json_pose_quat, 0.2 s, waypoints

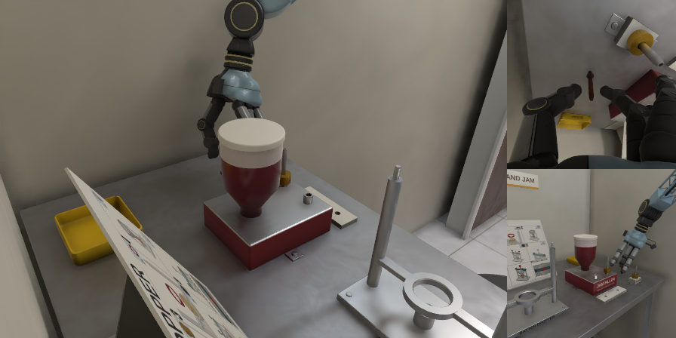R 828 -202 866, 21 30 -93, -72 69 6, 33, tips 0 -30 176, 30 113 166, 0 26 178, -30 114 165. Camera 911 572 1268, -16 -85 -50, -98 18 1
{"arm": {"position": [0.828, -0.202, 0.866], "rotation": [0.158, -0.382, 0.905, 0.100], "gripper": 0.033, "thumb": [0.000, -0.030, 0.176], "index": [0.030, 0.113, 0.166], "middle": [0.000, 0.026, 0.178], "ring": [-0.030, 0.114, 0.165]}}

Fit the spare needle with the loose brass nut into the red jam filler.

{"arm": {"position": [0.827, -0.202, 0.867], "rotation": [0.160, -0.382, 0.905, 0.099], "gripper": 0.034, "index": [0.030, 0.124, 0.157], "middle": [0.000, 0.027, 0.178], "ring": [-0.030, 0.124, 0.157]}}
